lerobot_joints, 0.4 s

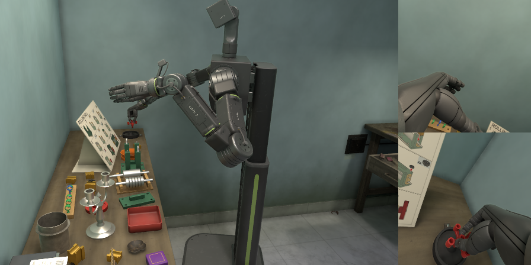R joints 53 58 -74 93 31 -54 79, 580 -334 102, 10 8 -99, 91 -41 6, 2, tips 13 28 105, 13 48 106, 5 37 56, -8 35 49, -18 34 45. L joints -19 50 54 138 71 -61 85, 421 360 444, 63 -71 -31, -75 -67 1, 81, tips 13 10 103, 18 -89 104, 3 -89 105, -11 -90 102, -24 -88 86. Torso joints 800. Base. Camera 106 1462 689, 4 -94 -33, -100 -6 5
{"right_j1.pos": 52.9, "right_j2.pos": 58.2, "right_j3.pos": -73.8, "right_j4.pos": 93.1, "right_j5.pos": 30.8, "right_j6.pos": -53.9, "right_j7.pos": 78.5, "right_grip.pos": 2, "right_thumb_x.pos": 12.8, "right_thumb_y.pos": 28.3, "right_thumb_z.pos": 104.7, "right_index_x.pos": 13.3, "right_index_y.pos": 48.0, "right_index_z.pos": 105.7, "right_middle_x.pos": 5.2, "right_middle_y.pos": 37.2, "right_middle_z.pos": 55.6, "right_ring_x.pos": -8.2, "right_ring_y.pos": 35.4, "right_ring_z.pos": 49.4, "right_little_x.pos": -18.1, "right_little_y.pos": 33.9, "right_little_z.pos": 44.9, "left_j1.pos": -19.3, "left_j2.pos": 49.6, "left_j3.pos": 54.2, "left_j4.pos": 137.9, "left_j5.pos": 71.4, "left_j6.pos": -60.5, "left_j7.pos": 85.5, "left_grip.pos": 100, "left_thumb_x.pos": 12.6, "left_thumb_y.pos": 10.3, "left_thumb_z.pos": 103.3, "left_index_x.pos": 17.8, "left_index_y.pos": -89.0, "left_index_z.pos": 104.3, "left_middle_x.pos": 3.3, "left_middle_y.pos": -89.5, "left_middle_z.pos": 105.3, "left_ring_x.pos": -10.6, "left_ring_y.pos": -90.1, "left_ring_z.pos": 102.1, "left_little_x.pos": -23.7, "left_little_y.pos": -87.9, "left_little_z.pos": 85.7, "t1.pos": 799.8, "forward.pos": 0.0, "left.pos": 0.0, "turn_left.pos": 0.0}

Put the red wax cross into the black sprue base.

{"right_j1.pos": 50.9, "right_j2.pos": 58.1, "right_j3.pos": -71.4, "right_j4.pos": 88.0, "right_j5.pos": 31.5, "right_j6.pos": -49.0, "right_j7.pos": 82.8, "right_grip.pos": 0, "right_thumb_x.pos": 13.8, "right_thumb_y.pos": 36.5, "right_thumb_z.pos": 101.9, "right_index_x.pos": 14.2, "right_index_y.pos": 40.3, "right_index_z.pos": 103.0, "right_middle_x.pos": 5.2, "right_middle_y.pos": 37.1, "right_middle_z.pos": 54.5, "right_ring_x.pos": -8.2, "right_ring_y.pos": 35.5, "right_ring_z.pos": 48.8, "right_little_x.pos": -17.9, "right_little_y.pos": 33.9, "right_little_z.pos": 44.9, "left_j1.pos": -19.3, "left_j2.pos": 49.6, "left_j3.pos": 54.2, "left_j4.pos": 137.9, "left_j5.pos": 71.4, "left_j6.pos": -60.5, "left_j7.pos": 85.5, "left_grip.pos": 100, "left_thumb_x.pos": 12.6, "left_thumb_y.pos": 10.3, "left_thumb_z.pos": 103.3, "left_index_x.pos": 17.8, "left_index_y.pos": -89.0, "left_index_z.pos": 104.3, "left_middle_x.pos": 3.3, "left_middle_y.pos": -89.5, "left_middle_z.pos": 105.3, "left_ring_x.pos": -10.6, "left_ring_y.pos": -90.1, "left_ring_z.pos": 102.1, "left_little_x.pos": -23.7, "left_little_y.pos": -87.9, "left_little_z.pos": 85.8, "t1.pos": 799.8, "forward.pos": 0.0, "left.pos": 0.0, "turn_left.pos": 0.0}
